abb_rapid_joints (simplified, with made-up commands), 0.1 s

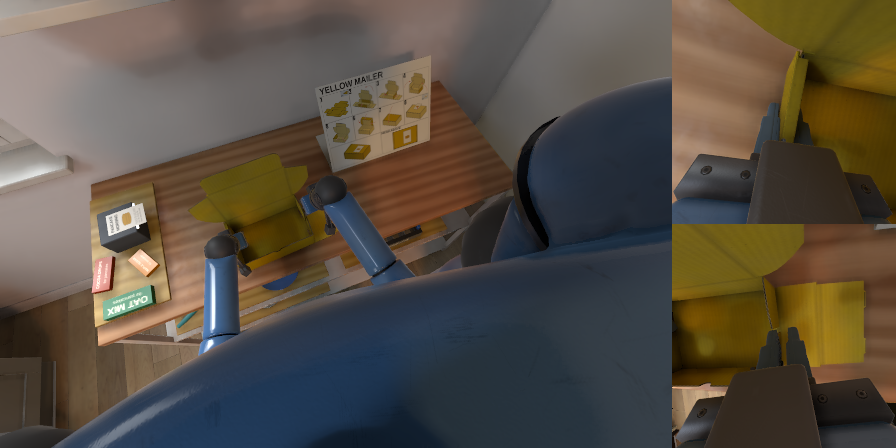R joints -10 -5 108 3 -78 6, 490 -133 124, 41 12 -90, 9 -99 -9, 11. L joints -13 0 84 -7 -57 16, 522 138 24, 47 0 -88, 1 -100 0, 14. Torso joints 769. Base. Camera 84 -25 892, 37 -18 -91, -43 -90 0
T_ROB_R: MoveAbsJ [-10.0,-4.9,108.1,2.6,-78.1,5.9], v10, fine, tool0;
T_ROB_R: g_MoveTo 11.1;
T_ROB_L: MoveAbsJ [-13.0,-0.3,84.5,-7.3,-57.2,15.9], v10, fine, tool0;
T_ROB_L: g_MoveTo 13.7;
Set_torso [769.5];
Set_base [0.0,0.0,0.0];

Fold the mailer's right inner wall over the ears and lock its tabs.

T_ROB_R: MoveAbsJ [4.9,-2.9,105.7,15.7,-83.5,-7.8], v600, fine, tool0;
T_ROB_R: g_MoveTo 0.0;
T_ROB_L: MoveAbsJ [-11.7,-0.8,84.5,-4.7,-55.5,14.3], v150, fine, tool0;
T_ROB_L: g_MoveTo 10.9;
Set_base [0.0,-0.1,0.0];
